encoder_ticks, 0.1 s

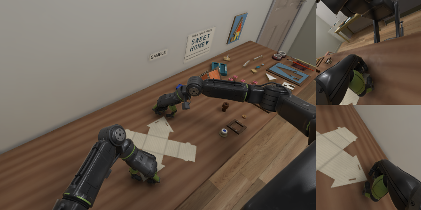R joints 65 35 -75 79 70 -47 0, 590 -121 2, 2 2 -100, 74 67 3, 10, tips 18 29 106, 18 65 107, 6 43 75, -10 40 66, -21 39 59. L joints 53 37 -64 95 100 -92 -86, 369 121 -4, -2 -1 -100, 75 66 -2, 10, tips 17 -29 106, 18 -65 108, 6 -43 74, -10 -40 66, -22 -39 60. Torso joints 285. Base. Camera 86 304 670, 59 -45 -67, -56 -82 6
2787,2450,1195,2951,2844,1509,2047,10,18,29,106,18,65,107,6,43,75,-10,40,66,-21,39,59,2654,2467,1318,3126,3182,1003,1069,10,17,-29,106,18,-65,108,6,-43,74,-10,-40,66,-22,-39,60,285,0,0,2048

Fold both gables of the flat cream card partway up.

2785,2450,1194,2954,2840,1510,2051,11,17,29,106,17,65,107,7,43,74,-10,40,66,-21,39,60,2655,2463,1317,3121,3180,1003,1067,10,17,-29,106,17,-64,108,6,-44,75,-10,-41,66,-21,-39,60,285,0,0,2048
